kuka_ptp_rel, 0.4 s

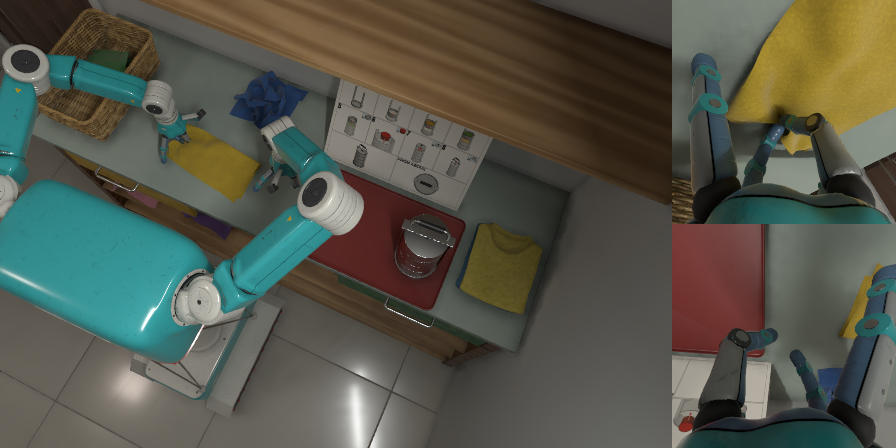R joints 123 61 -123 113 115 -58 8, 429 -236 129, 0 -1 -100, 65 76 0, 24, tips 0 -19 123, 96 0 108, 0 19 123, -96 0 108. L joints 93 45 -98 100 -86 66 -26, 453 148 12, -1 0 -100, -12 -99 0, 0, tips 0 4 121, 85 0 117, 0 -9 121, -82 0 119. Torso joints 380. Base. Camera -44 -583 1330, 31 14 -94, 40 -92 0

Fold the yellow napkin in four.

R: PTP_REL {A1 -0.43, A2 -0.25, A3 -0.16, A4 -0.01, A5 -0.31, A6 0.45, A7 0.15}
R: GRIP(23.7)
L: PTP_REL {A1 1.34, A2 -0.20, A3 0.20, A4 0.42, A5 1.19, A6 0.58, A7 0.51}
L: SET_index({index_x -4.3, index_y 0.0, index_z 2.3})
L: SET_ring({ring_x 3.2, ring_y 0.0, ring_z 2.0})
SET_torso({t1 3.3})
